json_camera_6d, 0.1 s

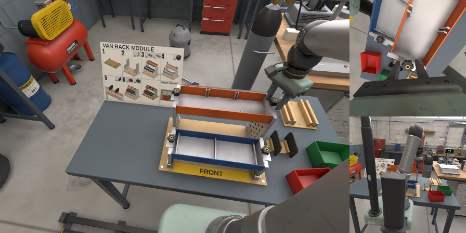R 342 -51 588, 0 62 78, -37 -73 58, 40. Base. Camera 682, 0 -63 -78
{"arm": {"position": [0.342, -0.051, 0.588], "rotation": [-0.930, 0.289, -0.229, -0.369, -0.728, 0.579], "gripper": 0.040}, "base": [0.000, 0.000, 0.000]}

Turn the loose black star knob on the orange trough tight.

{"arm": {"position": [0.343, -0.051, 0.588], "rotation": [-0.654, 0.592, -0.471, -0.756, -0.513, 0.406], "gripper": 0.040}, "base": [0.000, 0.000, 0.000]}
